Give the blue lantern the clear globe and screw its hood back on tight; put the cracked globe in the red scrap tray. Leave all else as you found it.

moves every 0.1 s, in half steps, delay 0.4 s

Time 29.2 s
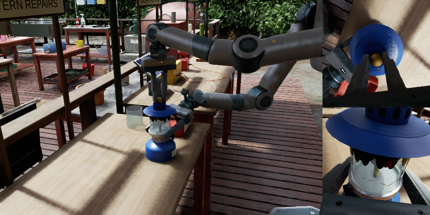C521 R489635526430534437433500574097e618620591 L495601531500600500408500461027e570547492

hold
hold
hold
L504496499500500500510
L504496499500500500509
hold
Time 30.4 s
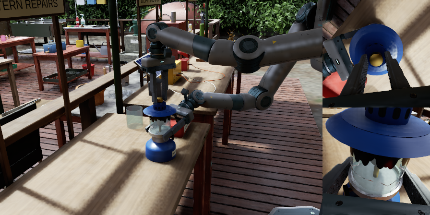C521 R489635526430534437433500574097e618620591 L495601531500600500416500446036e570548492

L504496499501642502500
L504498501500642500500
L504498501500642500500
L504498501500642500500
L504496499500642500500
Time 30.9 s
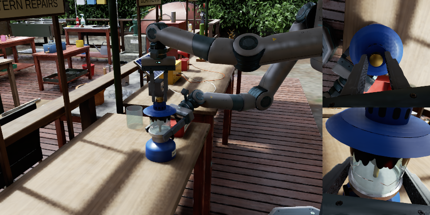C521 R489635526430534437433500574097e618620591 L495601531500600500401500511036e569546491

L504498499500642500500
L504498499500642500500e501492504
L504498499500642500500
L504498501500644500500
L504498499500644500500
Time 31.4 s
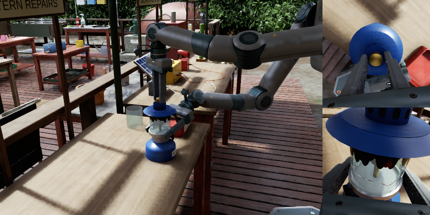C521 R489635525430534437433500574097e618620591 L495601531500600500460500592036e569543489

L504498499500642500500
L504498499500642500500
L504498499500642500500
L504498499500642500500
L504498499499642498500e502494514
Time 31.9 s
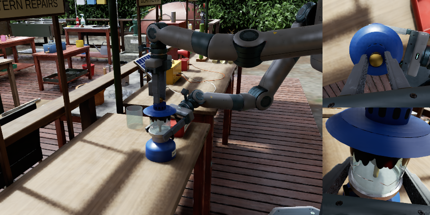C521 R489635525430534437433500574097e618620591 L495601531500600499560501580036e569542488

L504498499499642498500
L504498501500642500500
L504498501500642500500
L504498499500642500500
L504498499500626500500
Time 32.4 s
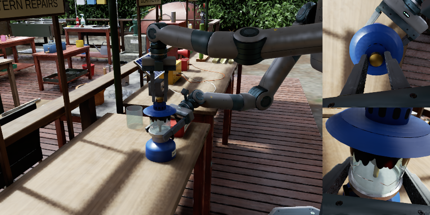C521 R489635525430534437433500574097e618620591 L495601530499600500599501489036e568540486

L504496499500582500500
L504498499500540500500
hold
L504498501500504500464
hold
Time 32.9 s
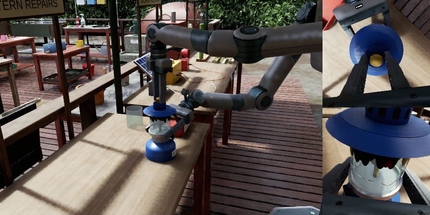C521 R489635525430534437433500574097e618620591 L495601531500600500542500409036e568538486

hold
hold
L504498501500482500500
L504496501500438500500
L504496501500396500500
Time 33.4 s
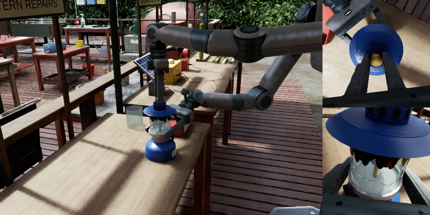C521 R489635525430534437433500574097e618620591 L495601531500600500525500403027e568538486

L504496501500370500500
L504496501500362500500e504510515
L504496501500358500500
L504494501500358500500
L504494501500358500500
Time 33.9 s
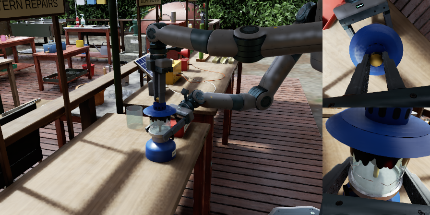C521 R489635525430534437433500574097e618620591 L495601531500600500559500420026e568538486

L504494501500358500500
L504494501500358500500
L504494501501358502500
L504494501501356502500
L504494499501356502500
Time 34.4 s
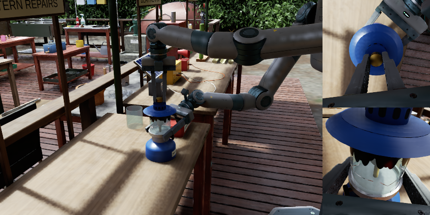C521 R489635525430534437433500574097e618620591 L495601530500600500599500510026e568540487

L504494501500356500500e505508517
L504494499500358500500
L504494501500358500500
L504494499501358502500
L504494499501358502500
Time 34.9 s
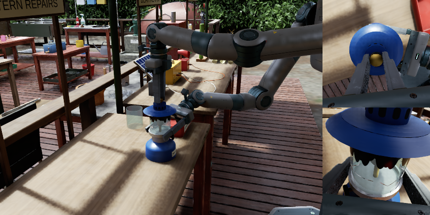C521 R489635525430534437433500574097e618620591 L495601531500600500541500591026e569541488

L504494499500358500500
L504494499500358500500
L504494499500356500500e504506522
L504494499501356502500
L504494499500356500500
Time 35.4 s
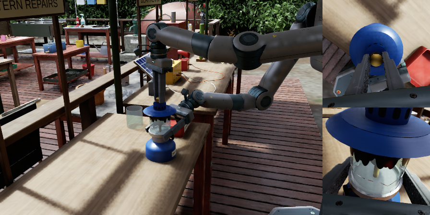C521 R489635525430534437433500574097e618620591 L495601531500600500433500575026e569544489

L504494499500358500500
L504494499500376500500
L504494499500418500500
hold
hold
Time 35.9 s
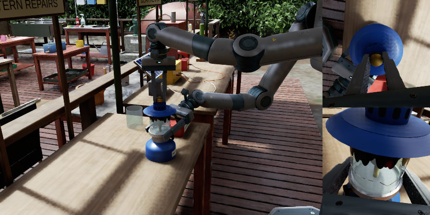C521 R489635525430534437433500574097e618620591 L495601531500600500401500489026e570546491

hold
hold
L506494498501500502510
hold
L506496498500500500500
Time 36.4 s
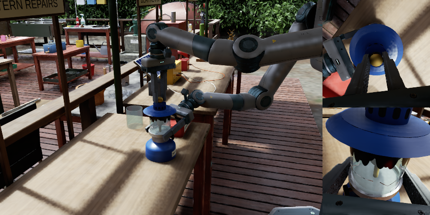C521 R489635525430534437433500574097e618620591 L495601531500600500416500446027e570547492

hold
L504500501500502500500
L504500501500538500500
L504500499500582500500
L504498499500620500500
L504498499500636500500
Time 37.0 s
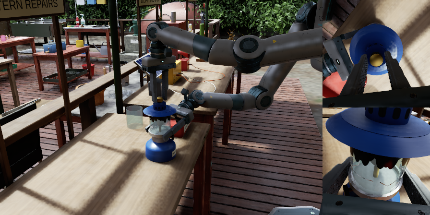C521 R489635525430534437433500574097e618620591 L495600530500600500416500446037e570547491

L504496501500640500500
L504498499500642500500e499488504
L504498499500642500500
L504498499500642500500
L504498499501642502500
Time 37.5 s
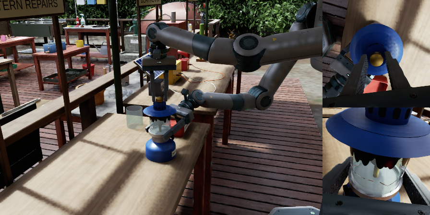C521 R489635525430534437433500574097e618620591 L495601531500600500400500501037e569546490

L504496499501642502500
L504498499500642500500
L504498499500642500500
L504498501500642500500
L504498501500644500500
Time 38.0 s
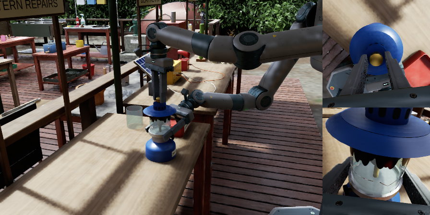C521 R489635525430534437433500574097e618620591 L495601531500600500451500587037e569544489

L504496499500644500500e499492511
L504498499500642500500
L504498499500642500500
L504498499500642500500
L502496499500642500500
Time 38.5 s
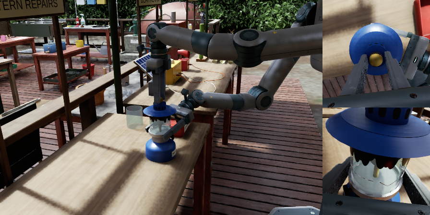C521 R489635525430534437433500574097e618620591 L495601531500600500551500586037e569541487

L504498499500642500500
L504498499500642500500
L504498499500642500500
L504498499500642500500
L504498501500642500500
